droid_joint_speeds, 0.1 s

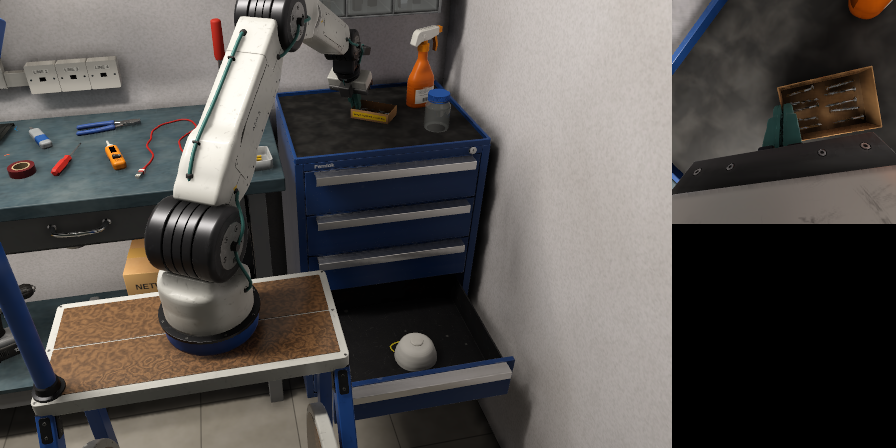R joints 31 46 72 -4 36 7, 949 -464 587, 36 -26 -90, -58 -82 0, 2. Camera -590 -104 1258, 81 -16 -57, -20 -98 -1

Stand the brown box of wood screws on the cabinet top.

[0.00, 0.03, 0.00, 0.00, -0.03, 0.00, 1.00]
